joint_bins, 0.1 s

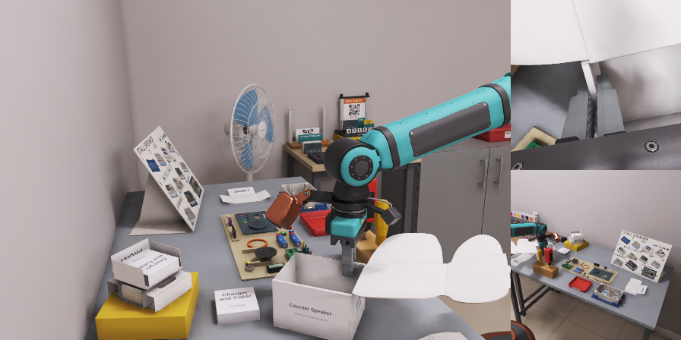R joints 2 -3 109 0 74 39, 620 -15 84, 0 0 -100, 64 77 0, 5. Camera 998 720 515, -24 -94 -26, -96 26 -4

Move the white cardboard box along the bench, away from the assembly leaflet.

128 128 128 128 128 128 37
